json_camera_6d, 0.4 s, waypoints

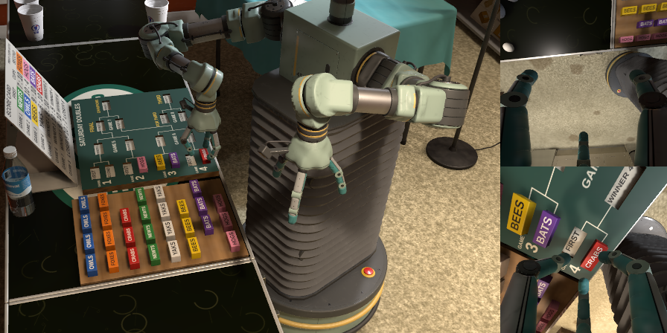R -139 -47 1905, -9 79 61, 96 -9 27, 48, tips 0 -31 147, 30 17 147, -26 15 147. L 111 53 1348, -5 78 63, -65 -50 57, 142, tips 0 82 147, 71 -41 147, -71 -41 147. Base. Camera 1928, 5 -78 -63
{"right": {"position": [-0.139, -0.047, 1.905], "rotation": [-0.273, -0.605, 0.748, 0.958, -0.095, 0.272], "gripper": 0.048, "thumb": [0.000, -0.031, 0.147], "index": [0.030, 0.017, 0.147], "middle": [-0.026, 0.015, 0.147]}, "left": {"position": [0.111, 0.053, 1.348], "rotation": [-0.762, 0.381, -0.524, -0.647, -0.503, 0.573], "gripper": 0.142, "thumb": [0.000, 0.082, 0.147], "index": [0.071, -0.041, 0.147], "middle": [-0.071, -0.041, 0.147]}, "base": [0.000, 0.000, 0.000]}

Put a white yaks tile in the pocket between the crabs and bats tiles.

{"right": {"position": [-0.230, 0.031, 1.795], "rotation": [-0.273, -0.616, 0.739, 0.960, -0.121, 0.254], "gripper": 0.045, "thumb": [0.000, -0.031, 0.147], "index": [0.026, 0.015, 0.147], "middle": [-0.027, 0.016, 0.147]}, "left": {"position": [0.111, 0.054, 1.348], "rotation": [-0.762, 0.381, -0.524, -0.646, -0.503, 0.574], "gripper": 0.142, "thumb": [0.000, 0.082, 0.147], "index": [0.071, -0.041, 0.147], "middle": [-0.071, -0.041, 0.147]}, "base": [0.000, 0.000, 0.000]}
